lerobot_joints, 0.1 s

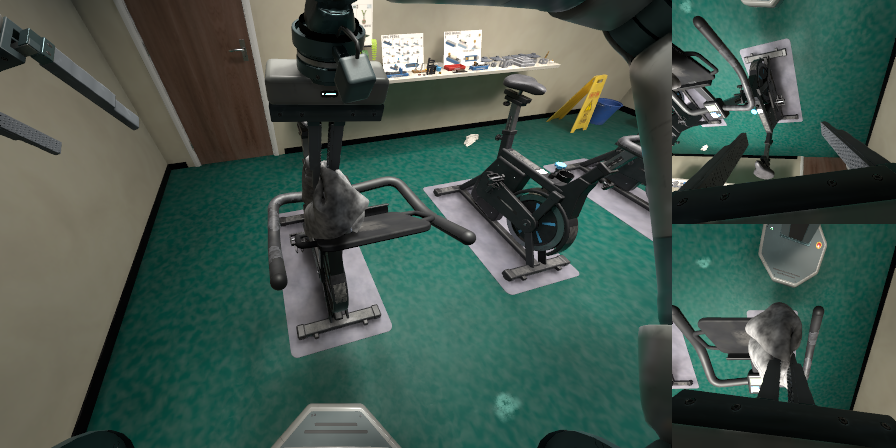R joints 117 17 -83 114 111 -90 93, 455 23 1271, 15 7 -99, -13 99 5, 11. L joints 99 71 -54 120 -81 104 -116, 508 398 1325, 45 -12 -88, -18 96 -22, 128. Torso joints 786. Base. Head 0 47. Camera 135 3 1511, 68 0 -73, 0 -100 0
{"right_j1.pos": 117.4, "right_j2.pos": 16.9, "right_j3.pos": -82.9, "right_j4.pos": 114.4, "right_j5.pos": 110.8, "right_j6.pos": -89.8, "right_j7.pos": 92.5, "right_grip.pos": 8, "left_j1.pos": 99.1, "left_j2.pos": 71.4, "left_j3.pos": -53.8, "left_j4.pos": 119.8, "left_j5.pos": -80.7, "left_j6.pos": 104.3, "left_j7.pos": -116.2, "left_grip.pos": 100, "t1.pos": 785.9, "forward.pos": 0.0, "left.pos": 0.0, "turn_left.pos": 0.0, "pan.pos": 0.0, "tilt.pos": 47.0}

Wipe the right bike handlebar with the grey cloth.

{"right_j1.pos": 117.0, "right_j2.pos": 11.0, "right_j3.pos": -84.1, "right_j4.pos": 113.7, "right_j5.pos": 109.2, "right_j6.pos": -86.4, "right_j7.pos": 99.5, "right_grip.pos": 4, "left_j1.pos": 99.2, "left_j2.pos": 71.3, "left_j3.pos": -53.8, "left_j4.pos": 119.8, "left_j5.pos": -80.6, "left_j6.pos": 104.3, "left_j7.pos": -116.1, "left_grip.pos": 100, "t1.pos": 785.7, "forward.pos": 0.0, "left.pos": 0.0, "turn_left.pos": 0.0, "pan.pos": 0.0, "tilt.pos": 47.0}
